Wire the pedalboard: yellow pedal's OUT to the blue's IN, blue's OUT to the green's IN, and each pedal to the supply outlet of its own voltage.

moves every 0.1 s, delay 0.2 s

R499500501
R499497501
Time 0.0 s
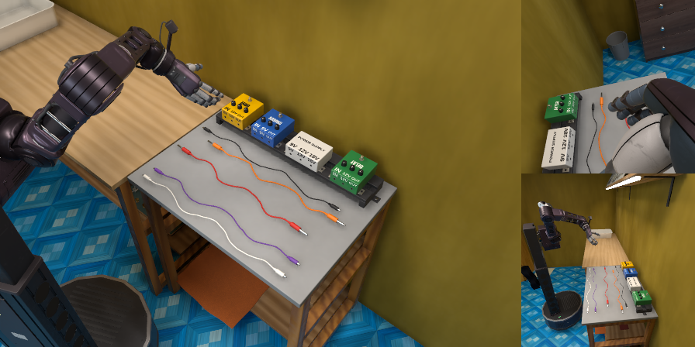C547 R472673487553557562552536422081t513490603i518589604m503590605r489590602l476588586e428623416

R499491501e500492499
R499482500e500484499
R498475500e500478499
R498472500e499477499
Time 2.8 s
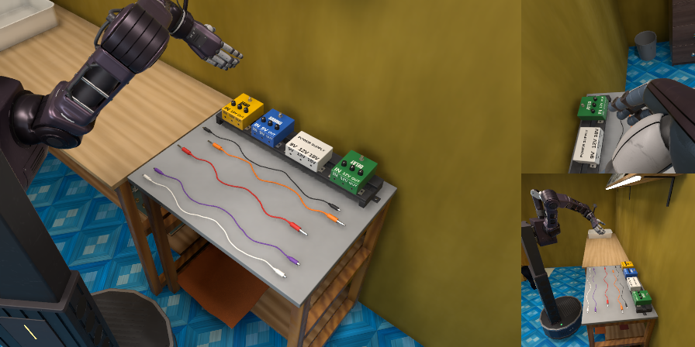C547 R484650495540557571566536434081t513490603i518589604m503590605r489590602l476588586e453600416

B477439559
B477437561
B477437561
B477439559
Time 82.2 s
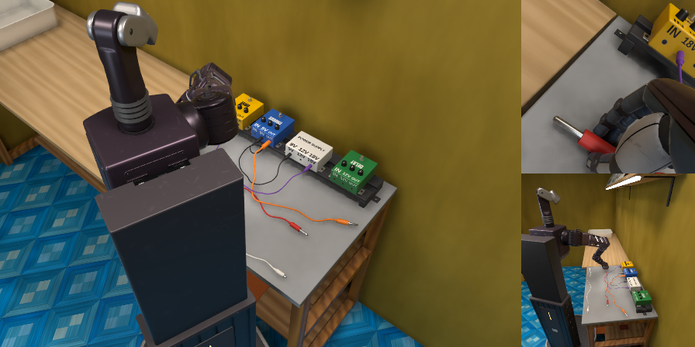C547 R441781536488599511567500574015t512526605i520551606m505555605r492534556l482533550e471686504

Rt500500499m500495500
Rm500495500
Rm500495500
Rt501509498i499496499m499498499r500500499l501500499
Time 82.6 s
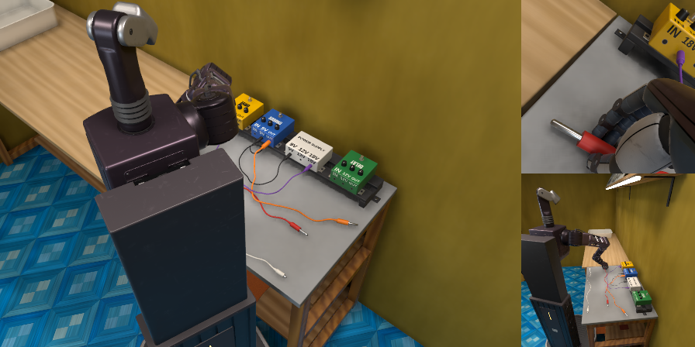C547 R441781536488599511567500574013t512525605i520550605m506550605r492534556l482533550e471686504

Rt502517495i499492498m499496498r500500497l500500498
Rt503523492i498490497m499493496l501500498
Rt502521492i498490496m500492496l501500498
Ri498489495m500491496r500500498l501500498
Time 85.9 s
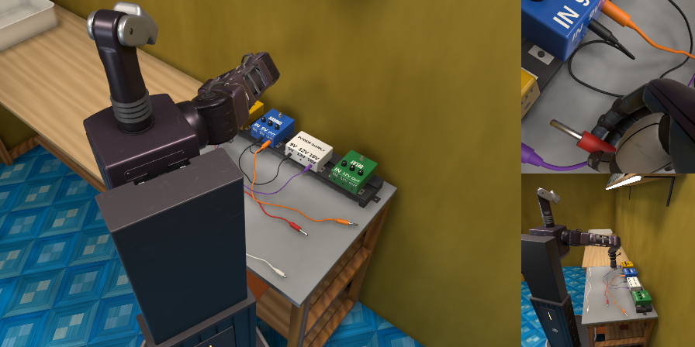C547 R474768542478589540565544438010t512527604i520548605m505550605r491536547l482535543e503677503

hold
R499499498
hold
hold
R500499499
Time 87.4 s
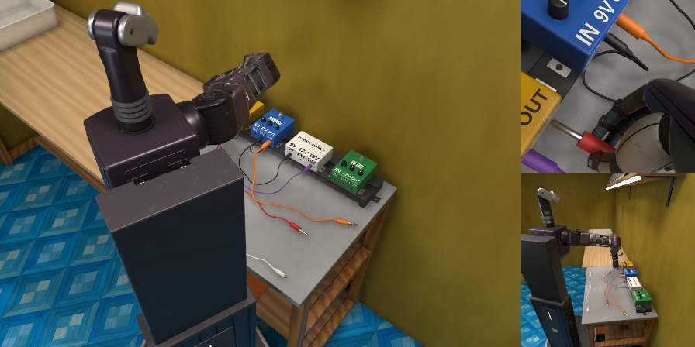C547 R478768546478589540565544438010t512527605i520548605m505550605r491536547l482535543e504677503

hold
hold
R501500500t503523491i497488495m500491496r500500501
R502500501t504530486i497485493m500487494
R503499504i497484493
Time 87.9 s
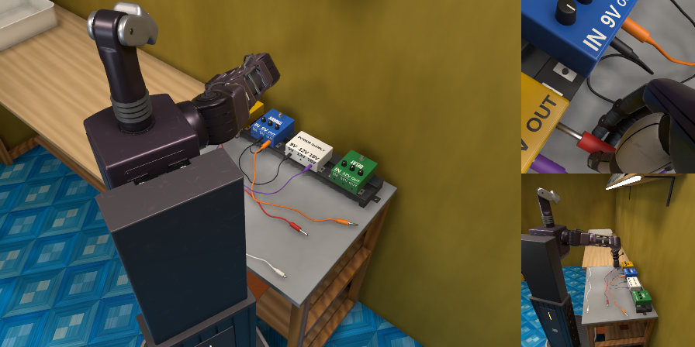C547 R479768547478589540565544438010t512527605i520548605m505550605r491536547l482535543e504677503

R505499506t505530486i497483493m498486493r500501500
R506499508500500500500t505531484i496482492m497485492
R507499509t507535481i498480490m498483491
R507500509t509538478i499478489m501481489
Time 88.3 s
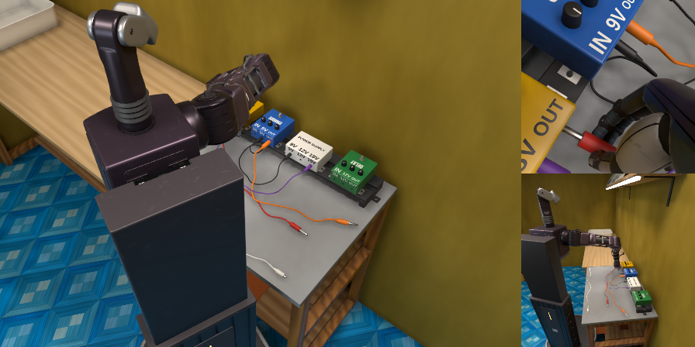C547 R480768549478589540565544438009t511528604i518549605m506550605r491536548l482535543e503678503

R507500509t509539476i495478488m501480488
R508500511t510539476
R509500513i496477488m499480488r500500499
R507500510
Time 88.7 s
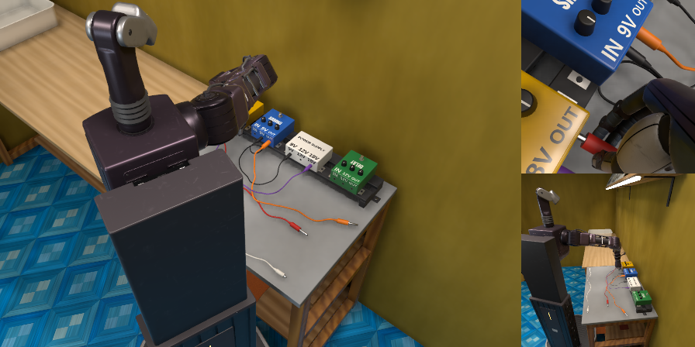C547 R482768551478589539565543438008t509529604i519548605m505550605r491537547l482535543e502679503

hold
Ri496479489
hold
hold
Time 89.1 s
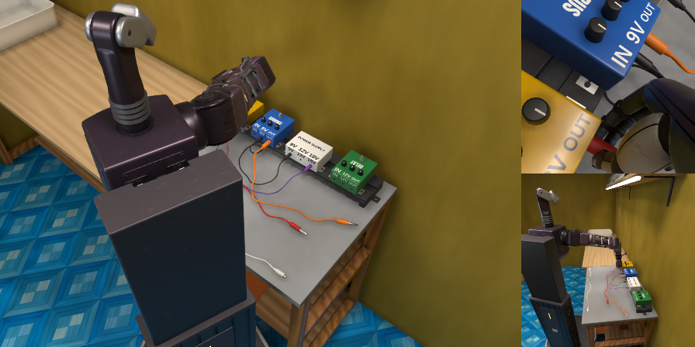C547 R484768553478589539565543437008t509529604i520548605m505550605r491536547l482535542e501679503

R500499500
R497499496
R497499496
hold
R498499497t507537479i496480491m498482490
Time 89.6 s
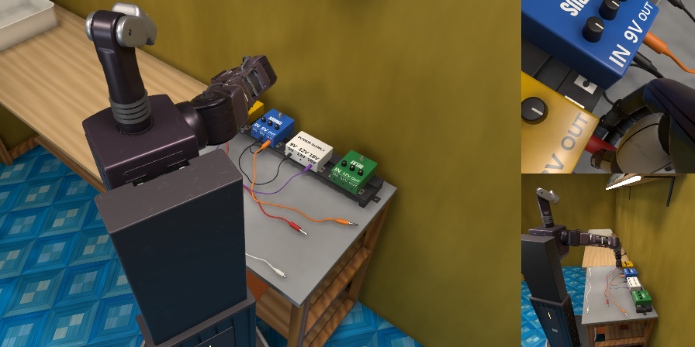C547 R483768552478589540565544438008t510528604i520548605m505550605r491536547l482535542e502679503

Rt505530485i496484493m499485492
Rt505533483i496482492m498484492
R499499498t502518493i500490496m497491496
R499499499t500501500i501499500m497499500
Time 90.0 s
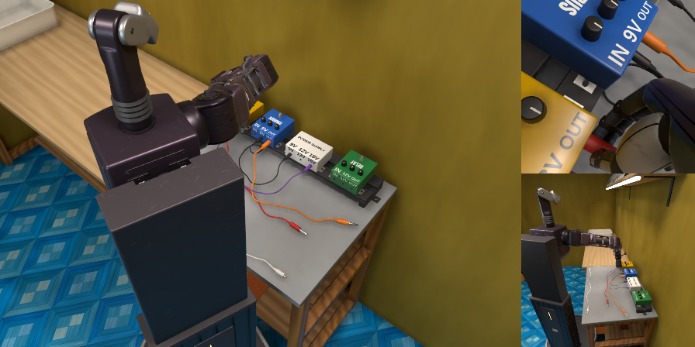C547 R483768552478589540565544438008t511528604i517548606m509549605r491536547l482535542e502678503

R500499500t499498500i498502500m498502500
Rt499497500i499504500m500504500
R499495496501501499500t500495499i500507499m500506499r500500501l500500501
R499487489502503497500t501496499i500507499m499506499r500497503l501497503
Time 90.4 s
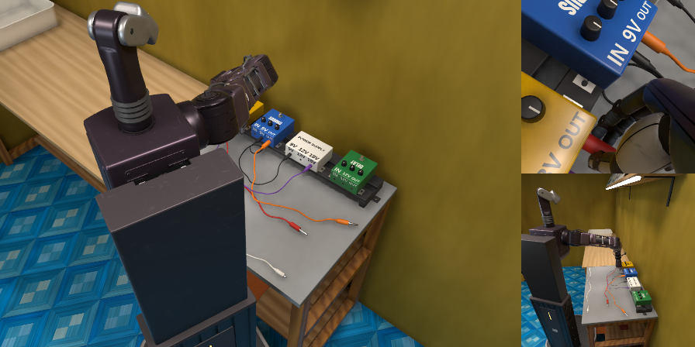C547 R483768552478589540565544438013t511526605i520550606m506551605r491536547l482535542e502678503

R505482478504508494500t501498500i500504500m499502500r500499504l500499504
R516481464505514490500i500501500r500498506l500499505
R527484453505519487500t501501501l500500504
R534488449503521486500i500499500r500499504l501499503
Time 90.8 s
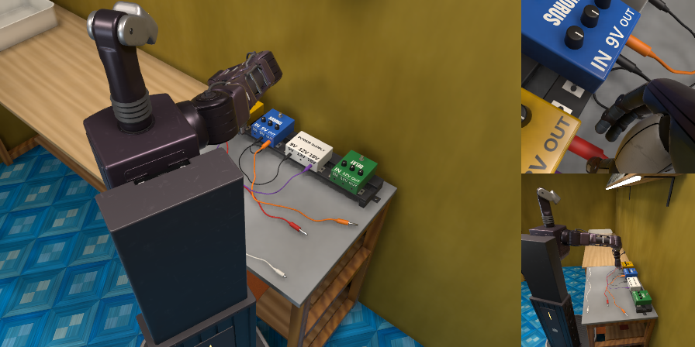C547 R485763547486589544563542435022t512522604i520557605m506557605r492535550l482533546e510673502

R539493448501522487500l501499502
R540495449499521489500
R542498450497520491500r500500501l500500501
R543499450495520493500
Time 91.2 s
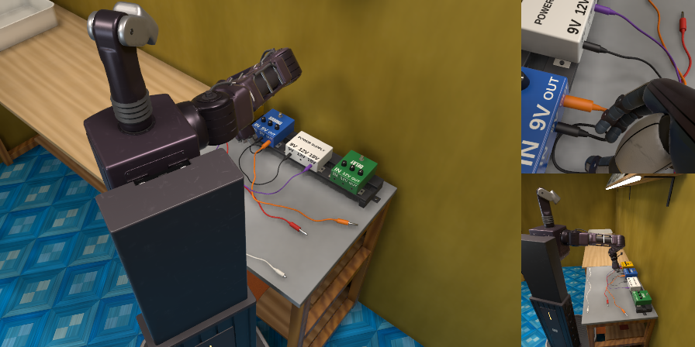C547 R500758527516586548549536420021t512523605i520556605m506556605r492534555l482533549e522670496

R544500451493519494500
R543500452493518496500
R543501452493518498500
R544502452492518499500
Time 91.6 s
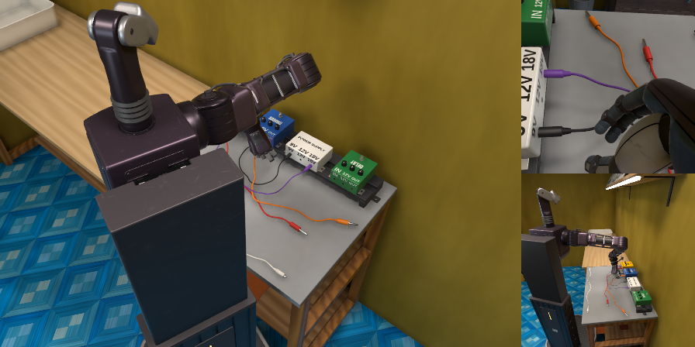C547 R518758507535587535529526408020t512523605i520556605m506556605r492534555l482533550e533668487

R544503453492517502500
R545505453492516504500
R545507454492516507500
R545508455492516509500
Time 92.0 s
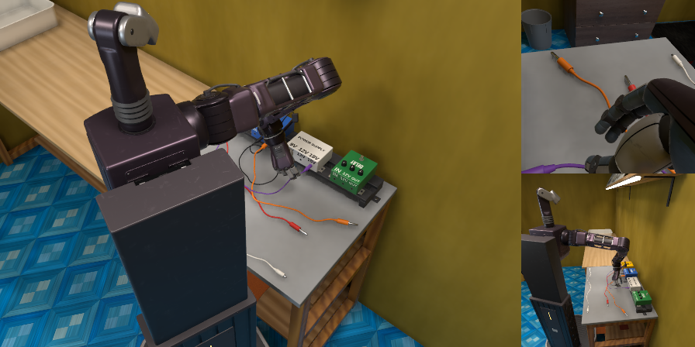C547 R534759489541589519508517402020t513523605i520556605m506556605r492534555l482533550e541665478

R544512455493516512500
R542517457495515515500
R536522466497512514500
R524526480499507511500
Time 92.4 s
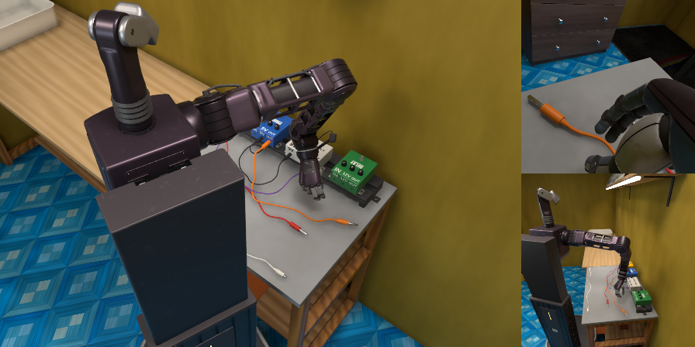C547 R554764468529596499481504402020t513523605i520556605m506556605r492534555l482533550e547661469

R511522491501503507500
R502512498
hold
hold
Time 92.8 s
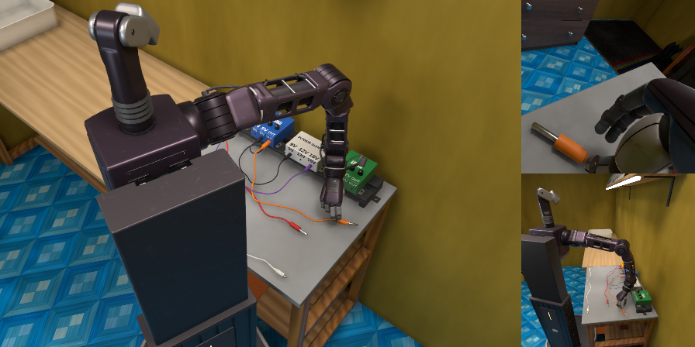C547 R563774460516599496472500404020t513523605i520556605m506556605r492534555l482533550e543668474

R498499499
R499500499t500498500i500503500m500503500
R502504498
R506509497i500502500
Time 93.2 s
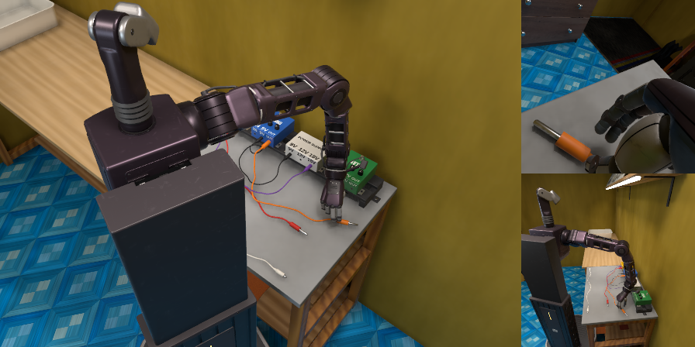C547 R563774460515599496472501404020t513523605i520556605m506556605r492534555l482533550e543668474

R506512497
R504512498e495516501
R501511499
R500509498
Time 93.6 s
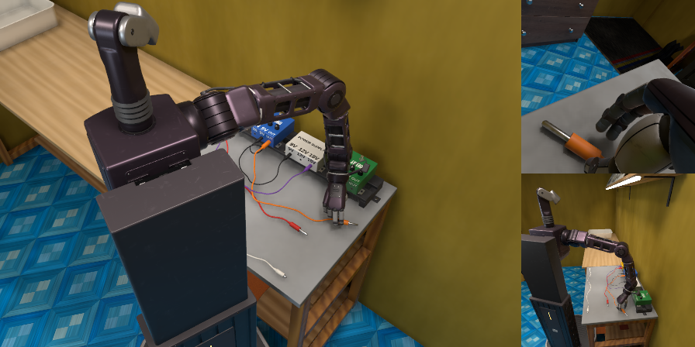C547 R565778459515599496472500404025t512521605i520558605m506559605r492534555l482533550e541673475

R499505499500500500500
R499502500
hold
hold
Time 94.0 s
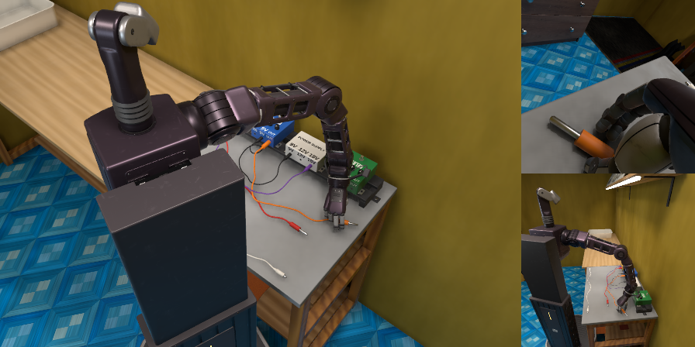C547 R566781458515599496472500404025t512521605i520558605m506558605r492534555l482533550e540676475

Rt500506500i500495500m500497501
R500500502
R500500503t500506500i500495500m500496501
R500501503t500506500i500495500m500496501e501502497
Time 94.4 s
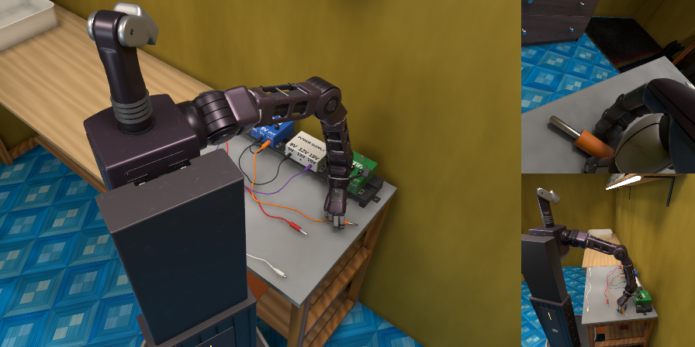C547 R566781458515599495472500404019t512524605i520555605m506557605r492534555l482533550e540677475

R499501502t500506500i500495500m500495500
Rt500502500
Rt500500499i500500499m500495500
Rt501508497i499496498m499498499
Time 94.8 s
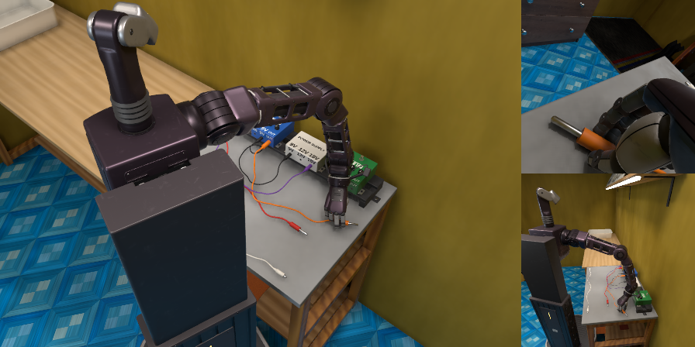C547 R566781459515599495472500404012t512528605i520552606m506553605r492534555l482533550e541677475

Rt502517494i499493497m499495498r500500498l500500498
Rt503524491i498489497m499492496l501500498
Rt503523491i498488496m499491496r500500497
Rl501501498
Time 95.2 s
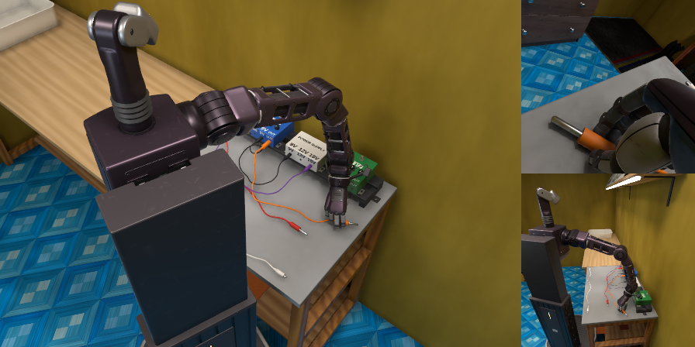C547 R566781459515599495472500404011t512529604i520551605m505553605r492534555l482533549e541677475

Rr500500498
Rr500500498l500500498
Rr500500498l500500498
hold
Rr500500498l500500498
R498496501
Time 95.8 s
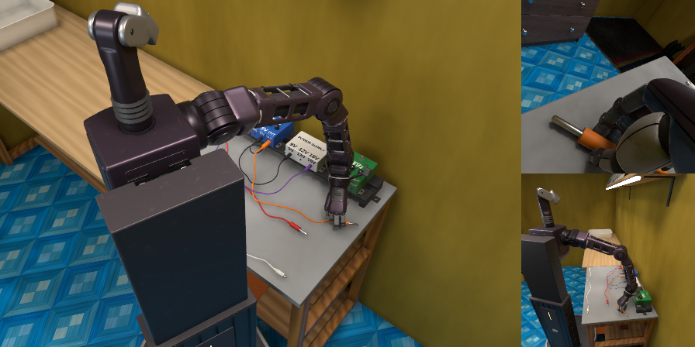C547 R566781459515599496472500404010t512530604i520551605m505553604r492533551l482533546e541677475

R498489501500500499500
R496475500499498495500r500501498l500501499
R492462501500493489500
R487458502503487484500
R483466506508480482500
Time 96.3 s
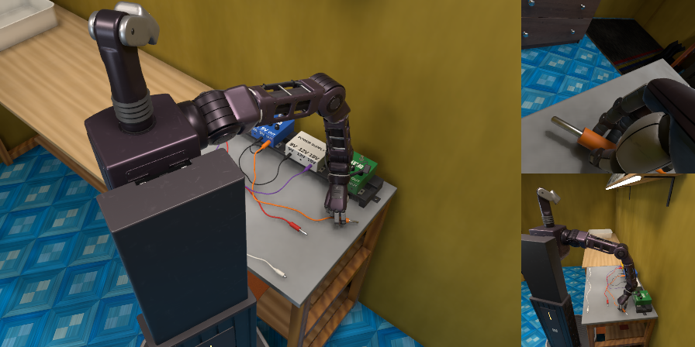C547 R566774459520598495474500403010t512530604i520551605m505553605r492534548l482534544e545666472

R480474510512474483500
R479482513515468489500
R480489515516465497500
R482496516515463507500
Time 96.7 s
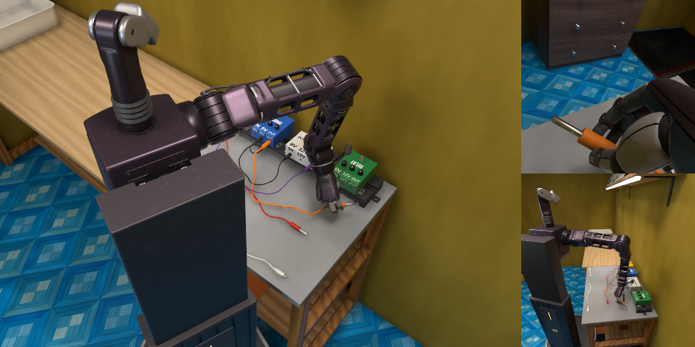C547 R561762462538592511499513401010t512530604i520551605m505553605r492534548l482534544e548656467

R484502517511461514500
R489509518504460520500
R493514519498463522500i498487496r500501499l500501499
R500518517494474517500
